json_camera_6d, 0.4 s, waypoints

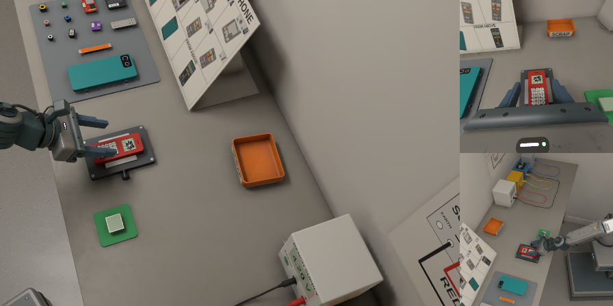R -271 -32 1012, 68 8 73, 35 84 -42, 66. Base. Camera 975, 9 -47 -88
{"arm": {"position": [-0.271, -0.032, 1.012], "rotation": [0.642, -0.543, -0.541, 0.351, 0.836, -0.423], "gripper": 0.066}, "base": [0.000, 0.000, 0.000]}

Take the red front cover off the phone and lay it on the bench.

{"arm": {"position": [-0.265, -0.028, 1.024], "rotation": [0.642, -0.539, -0.545, 0.350, 0.838, -0.418], "gripper": 0.060}, "base": [0.000, 0.000, 0.000]}
